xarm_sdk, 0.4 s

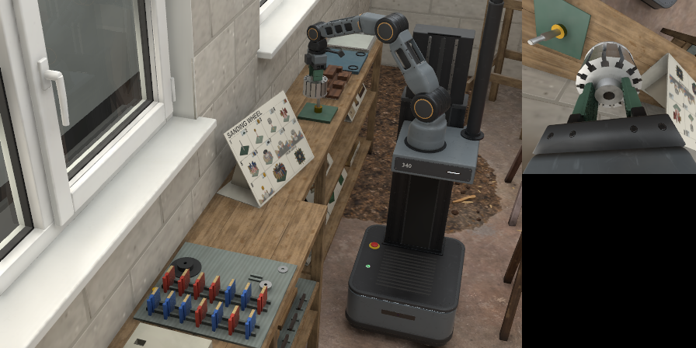R -130 -486 261, 1 -1 -100, 83 55 0, 39. Base. Camera 2468 127 1437, -81 -26 -53, -31 95 0
arm.set_servo_cartesian([-130.4, -486.1, 260.7, -180.0, 0.6, 123.6])
arm.set_gripper_position(356)
base.move(0.0, 0.0, 0.0)

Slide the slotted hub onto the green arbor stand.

arm.set_servo_cartesian([-197.3, -504.2, 267.2, -179.6, 0.8, 118.1])
arm.set_gripper_position(4)
